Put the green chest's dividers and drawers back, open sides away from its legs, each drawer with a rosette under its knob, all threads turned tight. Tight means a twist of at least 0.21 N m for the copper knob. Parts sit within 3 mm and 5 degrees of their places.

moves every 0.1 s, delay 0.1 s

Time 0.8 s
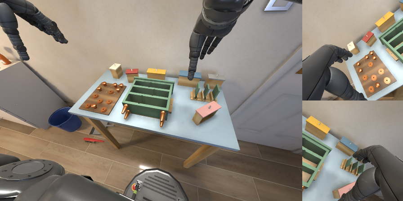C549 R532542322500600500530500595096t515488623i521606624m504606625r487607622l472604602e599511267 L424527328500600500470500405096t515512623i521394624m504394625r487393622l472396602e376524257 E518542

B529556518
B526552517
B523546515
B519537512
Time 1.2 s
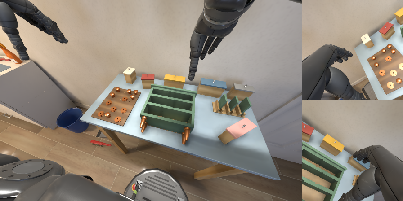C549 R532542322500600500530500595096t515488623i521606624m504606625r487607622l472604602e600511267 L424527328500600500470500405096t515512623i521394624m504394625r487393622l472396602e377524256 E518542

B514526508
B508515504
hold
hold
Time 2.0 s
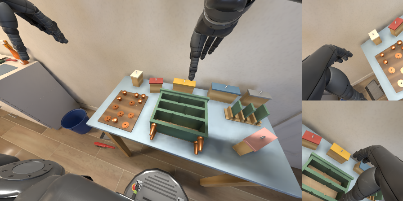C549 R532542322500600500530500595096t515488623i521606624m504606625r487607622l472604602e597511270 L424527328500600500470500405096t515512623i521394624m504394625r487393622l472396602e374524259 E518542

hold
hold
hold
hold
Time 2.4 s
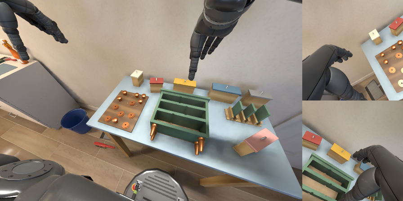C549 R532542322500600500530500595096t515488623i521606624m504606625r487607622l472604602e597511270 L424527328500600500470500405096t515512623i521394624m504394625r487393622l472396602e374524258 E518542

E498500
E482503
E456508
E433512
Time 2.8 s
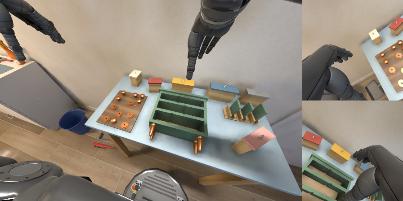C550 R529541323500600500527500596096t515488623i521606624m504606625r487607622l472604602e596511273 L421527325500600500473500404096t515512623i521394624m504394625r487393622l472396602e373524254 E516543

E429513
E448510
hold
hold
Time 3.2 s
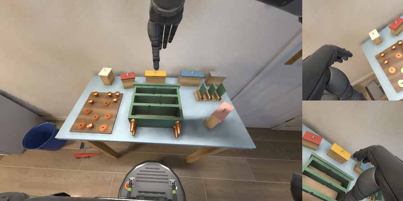C553 R504540327500600500501500600096t515488623i521606624m504606625r487607622l472604602e582510296 L400526302500600500499500400096t515512623i521394624m504394625r487393622l472396602e371523220 E501546

hold
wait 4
R501500499
R500501498498500502500
R498503496496500504500
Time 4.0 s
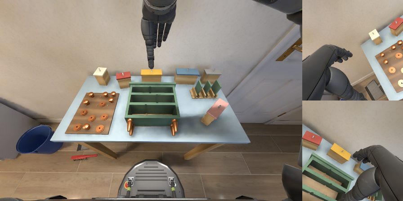C553 R502540327500600500499500600096t515488623i521606624m504606625r487607622l472604602e580510298 L398526299500600500501500400096t515512623i521394624m504394625r487393622l472396602e372523217 E500546

R496504493494500506500e503500499
R494506490492500508500e505501499
R493506487490500510500e506503500
R491507484487500512500e507506501
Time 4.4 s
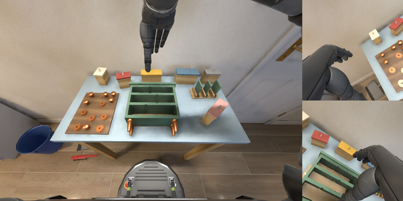C553 R499543324491599490498510599096t515488623i521606624m504606625r487607622l472604602e581510298 L398526299500600500501500400096t515512623i521394624m504394625r487393622l472396602e372523217 E500546

R489506481485500514500e509504499
R488505479482502516500e510507500
R487502476480503518500e511508500
R486498473477504520500e512511501
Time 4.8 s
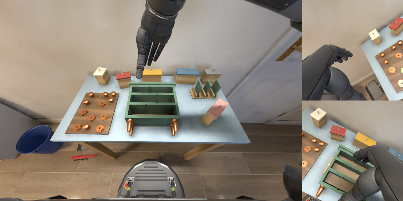C553 R493545315471590468496532595096t515488623i521606624m504606625r487607622l472604602e585513298 L398526299500600500501500400096t515512623i521394624m504394625r487393622l472396602e372523217 E500546

R485493471474506521500e514511500
R485487471471507522500e515511499
R485481472469509523500e514510498
R487473476466511524500e516511497
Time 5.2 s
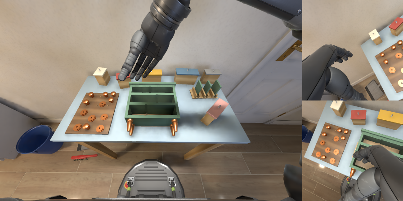C553 R486541302444561443489563577096t515488623i521606624m504606625r487607622l472604602e591517298 L398526299500600500501500400096t515512623i521394624m504394625r487393622l472396602e372523217 E500546

R489466480462512524500e516512497
R493460486459514524500e517513496
R497456494457515523500e519514495
R502453504454516522500e518515495
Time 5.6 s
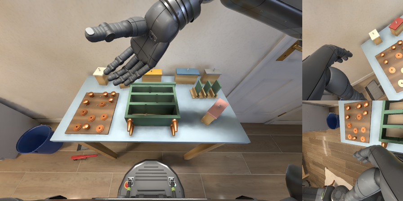C553 R480524294422505438475589538096t515488623i521606624m504606625r487607622l472604602e598521297 L398525299500600500501500400096t515512623i521394624m504394625r487393622l472396602e372523217 E500546

R506451515451517522500e518515494
R512455526449518521500e519518493
R518460536448518519500e517516492
R524467546445517519500e519516491
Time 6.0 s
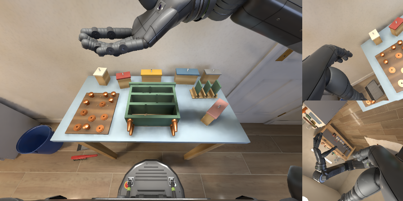C553 R483503303418448477451586484096t515488623i521606624m504606625r487607622l472604602e605527294 L398526299500600500501500400096t515512623i521394624m504394625r487393622l472396602e372523217 E500546

R530475553444517519500e518515490
R535488559443518519500e519517489
R540500562444518518500e517517489
R546511565444519518500e517517488
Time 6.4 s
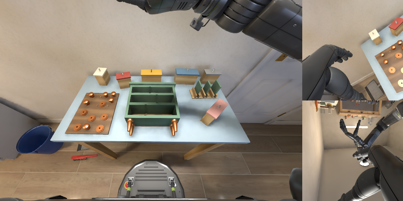C553 R495495329436438545425539447096t515488623i521606624m504606625r487607622l472604602e613533290 L398526299500600500501500400096t515512623i521394624m504394625r487393622l472396602e371523218 E500546

R551523562446520517500
R555537558447521515500
R557546551449522513500e514517487
R557553540452522510500e513517487
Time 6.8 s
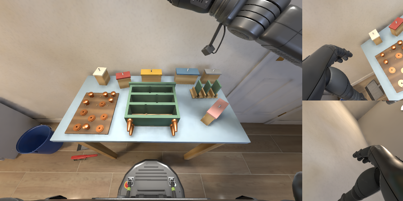C553 R516507356466482592409483463096t515488623i521606624m504606625r487607622l472604602e620539284 L398526299500600500501500400096t515512623i521394624m504394625r487393622l472396602e371523217 E500546

R557561528453520507500e512518487
R553560515457517505500e512515486
R548561503459515503500e511513486
R543556491462512501500e509511487
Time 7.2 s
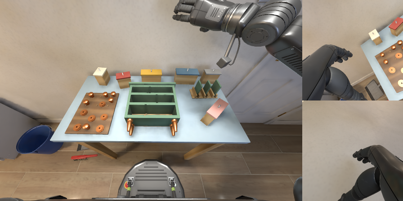C553 R539534366490542590407464506096t515488623i521606624m504606625r487607622l472604602e625546279 L398526299500600500501500400096t515512623i521394624m504394625r487393622l472396602e371523217 E500546

R538551482463509500500e509510487
R533546475466506499500e507510489
R528539471469503499500e507506488
R524534467471501499500e506505489
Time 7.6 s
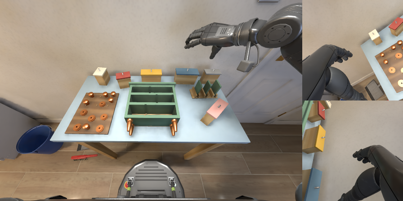C553 R555557357500580559409476533096t515488623i521606624m504606625r487607622l472604602e629551274 L398526299500600500501500400096t515512623i521394624m504394625r487393622l472396602e371523217 E500546

R521527466473500499500e505505491
R518521466476499499500e504505492
R515516467478497500500e504504492
R513511470482497500500e503503493
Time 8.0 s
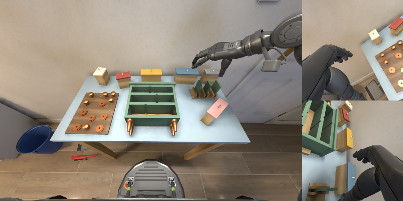C553 R563568342501596527408490538096t515488623i521606624m504606625r487607622l472604602e631553269 L398526299500600500501500400096t515512623i521394624m504394625r487393622l472396602e371523218 E500546

R511509474484497500500
R509505477487497500500
R508504482490497500500
R506502486492498500500
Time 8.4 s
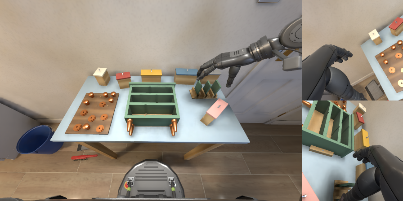C553 R567572331500600506406498535096t515488623i521606624m504606625r487607622l472604602e633554266 L398526299500600500501500400096t515512623i521394624m504394625r487393622l472396602e371523218 E500546

R504501491494499500500
R502500496
hold
hold
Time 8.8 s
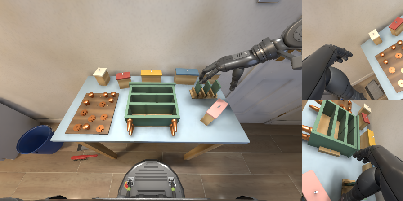C553 R569573328500600500406500534096t515488623i521606624m504606625r487607622l472604602e633554265 L398526299500600500501500400096t515512623i521394624m504394625r487393622l472396602e371523218 E500546

hold
Ri501500500r500494501l500499501
Ri502500500m501500500r500467498l502482507
Rm502500500r502439474l505451500
Ri502500500r502446453l507438474
Rr504471452l505458454
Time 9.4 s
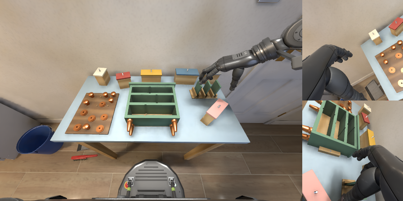C553 R569573328500600500406500534096t515488623i523606624m506606625r489546596l475553601e633554265 L398526299500600500501500400096t515512623i521394624m504394625r487393622l472396602e371523218 E500546

Rr502495473l504485462
Rr500499489
Rr500500495l501501493
R500498500t500505501i500492501m500495500l500501496
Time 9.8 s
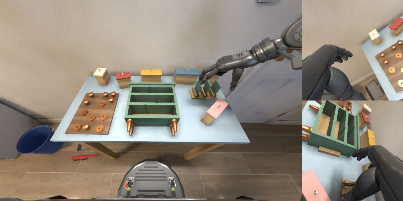C553 R569573328500600500406500534096t515488623i524605624m506606625r490540569l479538563e633554265 L398526299500600500501500400096t515512623i521394624m504394625r487393622l472396602e371523218 E500546

R500495501500499500500t500510501i500486501m500489500
R500494503500498500500t500511501i500486500m500488500
R500495506500497500500t500513500i500489500m500488500
R500497510500496500500t500512500i500488500m500488500
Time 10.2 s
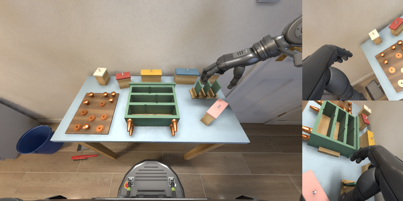C553 R569571329500600500405500532079t515499624i524590625m506595625r490540566l479539560e633554266 L398526299500600500501500400096t515512623i521394624m504394625r487393622l472396602e371523218 E500546

R500498514500494500500t500512500i500487500m500488500
R500500518500492500500t500513500i500488500m500488500
R500501522500491500500t500512500i500488500m501488500
R501503524500490500500t500510500i500488500m501488500
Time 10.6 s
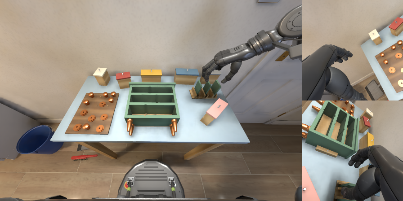C553 R568571335500600500403500523048t515514624i524575625m506580625r490540566l479539560e630555272 L398526299500600500501500400096t515512623i521394624m504394625r487393622l472396602e371523218 E500546

R501504525500490500500t500509500i500493500m500488500
R500506523500490500500t500509500i500494500m500493500
R500507520501492500500t500509500m500495500
R500509516501493500500t500504500m500496500
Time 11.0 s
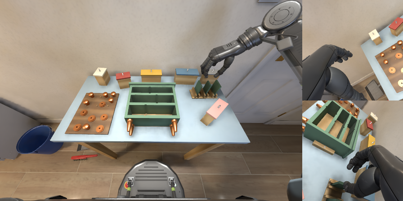C553 R568573344500600499400500509025t515526624i524565626m506567625r490540566l479539560e623556282 L398526299500600500501500400096t515512623i521394624m504394625r487393622l472396602e371523217 E500546

R501511514501494499500t500500499m500499500
R501512512500495499500t500504499i499497499m500497499r500500499l500500499
R501513510500495500500t500501500i499500500m500499500r500499500
R500515508500496500500t500502500i500499500m500498500r500500499
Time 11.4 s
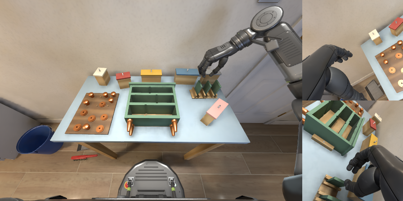C553 R568578350500600500400500501018t515530624i523562625m506563625r490540566l479539560e618557287 L398526299500600500501500400096t515512623i521394624m504394625r487393622l472396602e371523218 E500546

R500517506500497500500t500507498i500497499m500496498r500500498l501500498
R500517504t500500501i501501500m500501500r500501500l501500500
R501516502501499500500t500498501m500502501r500500501l500500501
R501513501i500503501
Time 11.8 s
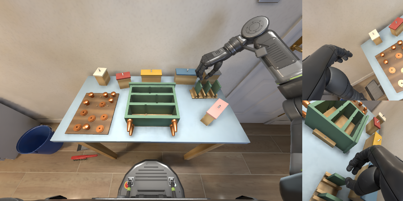C553 R568585353500600500400500497014t515533624i524562625m506562625r490540565l479539559e616559289 L398526299500600500501500400096t515512623i521394624m504394625r487393622l472396602e371523217 E500546

R501509500t500499500
R500505500
hold
hold
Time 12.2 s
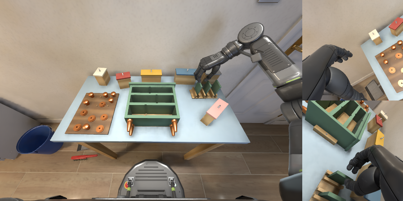C553 R568589353500600501400500497018t515530624i524564626m506564626r490540566l478539560e616561288 L398526299500600500501500400096t515512623i521394624m504394625r487393622l472396602e371523217 E500546

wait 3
R501498499
hold
R501498499
hold
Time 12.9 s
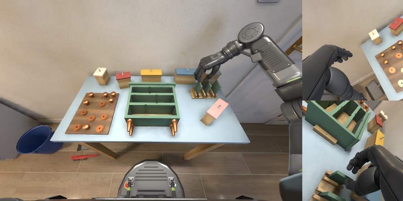C553 R568588353500600501400500497018t515531624i524564626m506564626r490540566l478539560e616561288 L398526299500600500501500400096t515512623i521394624m504394625r487393622l472396602e371523217 E500546

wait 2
R500504499499500500500
R500510499499501500500
R500516499
R500519499
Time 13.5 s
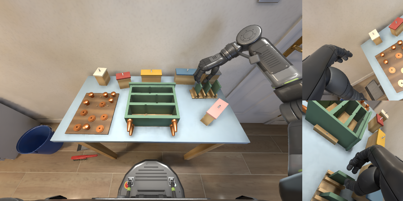C553 R568591353500600500400500498018t515531624i524564626m506564626r490540566l478539560e616562288 L398526299500600500501500400096t515512623i521394624m504394625r487393622l472396602e371523217 E500546

R500517499
R501513499
R501507499
Re502498499
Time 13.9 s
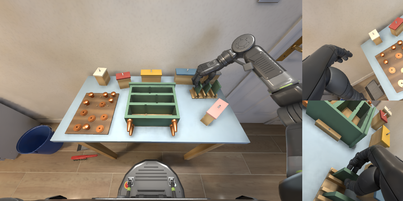C553 R568598353500600500400500498018t515531624i524564626m506564626r490540566l478539560e617565287 L398526299500600500501500400096t515512623i521394624m504394625r487393622l472396602e371523217 E500546

hold
hold
hold
Rt500505500i500494500m500494500
R500499500
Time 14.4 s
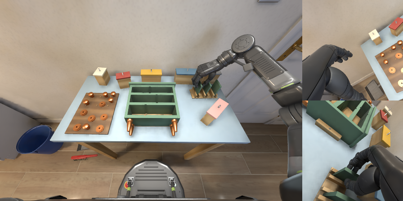C553 R568598353500600500400500498018t515531624i524563626m506563626r490540566l478539560e617565287 L398526299500600500501500400096t515512623i521394624m504394625r487393622l472396602e371523217 E500546

Rt500505500i500494499m500494499
Rt500504500i500494500m500494500
Rt500504500i500495500m500494500
Rt500501500i500498500m500499500
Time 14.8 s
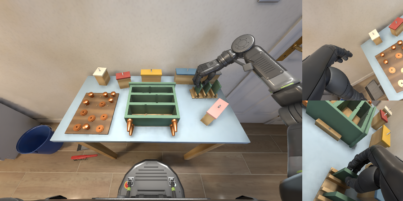C553 R568597353500600500400500498006t515535625i524556626m507556626r490540566l478539560e617565287 L398526299500600500501500400096t515512623i521394624m504394625r487393622l472396602e371523217 E500546

Rt501509497i499497498m499497497r500500499l501500499
Rt502518494i498494497m499494496r500500497l501500497
Rt502522491i498491496m499490495
Ri498490496r500500497l501500497
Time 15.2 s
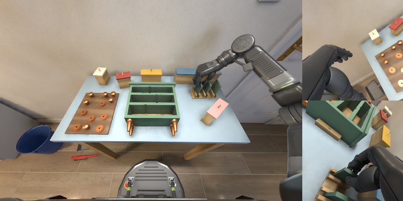C553 R568598353500600500400500498003t515537624i523556625m506556625r490540564l479539558e617565287 L398526299500600500501500400096t515512623i521394624m504394625r487393622l472396602e371523217 E500546

R501494499t502521492i498489496m499489495r500500497l501500498
R501486499t502520492l500500498
R500474499r500500497l500500498
R499463499
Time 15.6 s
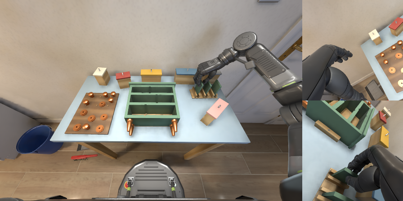C553 R568594353500600500400500498003t515538624i524555625m505555625r490540561l479539555e617564287 L398526299500600500501500400096t515512623i521394624m504394625r487393622l472396602e371523217 E500546

R493458497r500501497l500501498
R485460493
R474464488
R464471483r499501498l500501498e496488505
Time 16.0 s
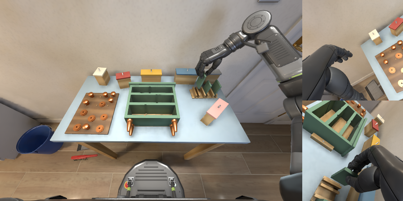C553 R564578351500600500400500498002t515538624i524555626m505555625r490541558l479540553e616558289 L398526299500600500501500400096t515512623i521394624m504394625r487393622l472396602e371523217 E500546

R456478480
R453483478
R451487477500501501500r500502499
R450491477
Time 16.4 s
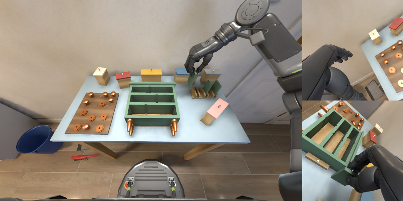C553 R546570343501600500400501498002t515538624i524555626m505555625r490541556l478541551e613555292 L398526299500600500501500400096t515512623i521394624m504394625r487393622l472396602e371523217 E500546

R449494477e486496512
R450496477e483495513
R452497477e481495514
R453498478
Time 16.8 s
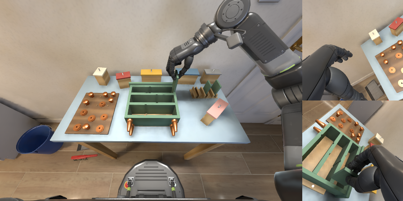C553 R525568333500600500400500499002t515538624i524555626m505555625r490543556l478541551e607553297 L398526299500600500501500400096t515512623i521394624m504394625r487393622l472396602e371523217 E500546

R460502481
R470507486
R484513492
R494517495
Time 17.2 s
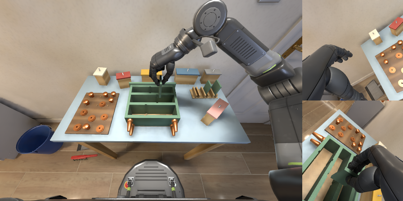C553 R510570326500600500400500499002t515538624i524555626m505555625r490543556l478541551e600553302 L398526299500600500501500400096t515512623i521394624m504394625r487393622l472396602e372523217 E500546

R499515498
hold
R501502500
hold
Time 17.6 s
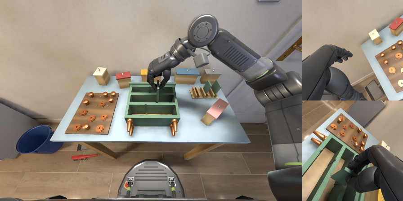C553 R509575326500600500400500499002t515538624i524555626m505555625r490543556l478541551e599556302 L398526299500600500501500400096t515512623i521394624m504394625r487393622l472396602e372523217 E500546

R501499499
Rt501520492i498488495m500490495l501499502
hold
Rl501499502
